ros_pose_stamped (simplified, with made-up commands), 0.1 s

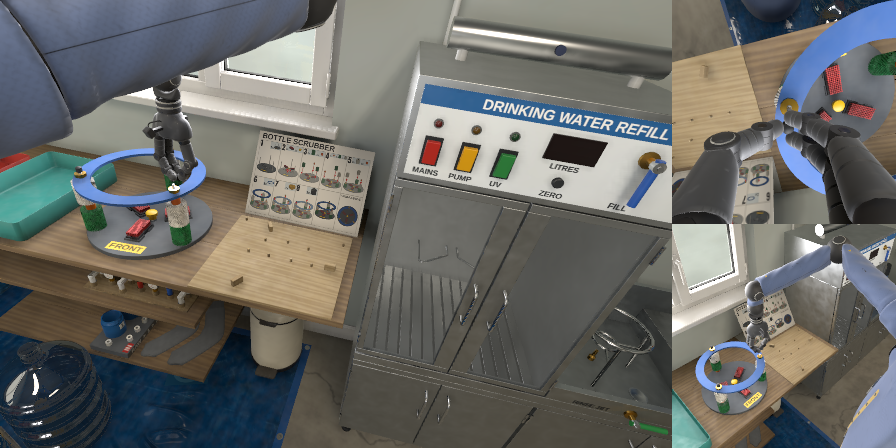R 768 -223 248, -1 -1 -100, 47 89 -1, 0, tips 0 -12 176, 15 9 177, -15 13 178. Base. Camera -155 -596 760, 82 -8 -57, -1 -99 11
pose: {position: {x: 0.7679, y: -0.2234, z: 0.2480}, orientation: {x: -0.240, y: -0.971, z: 0.004, w: 0.003}}
gripper: {position: 0.0005}
thumb: {thumb_x: 0.0000, thumb_y: -0.0118, thumb_z: 0.1759}
index: {index_x: 0.0152, index_y: 0.0091, index_z: 0.1773}
middle: {middle_x: -0.0152, middle_y: 0.0132, middle_z: 0.1776}
base: {forward: 0.0000, left: 0.0000, turn_left: 0.000}

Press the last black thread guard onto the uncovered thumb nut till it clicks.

pose: {position: {x: 0.7633, y: -0.2212, z: 0.2482}, orientation: {x: -0.240, y: -0.971, z: 0.004, w: 0.003}}
gripper: {position: 0.0000}
thumb: {thumb_x: 0.0000, thumb_y: -0.0055, thumb_z: 0.1731}
index: {index_x: 0.0152, index_y: 0.0062, index_z: 0.1762}
middle: {middle_x: -0.0152, middle_y: 0.0063, middle_z: 0.1747}
base: {forward: 0.0000, left: -0.0001, turn_left: 0.000}
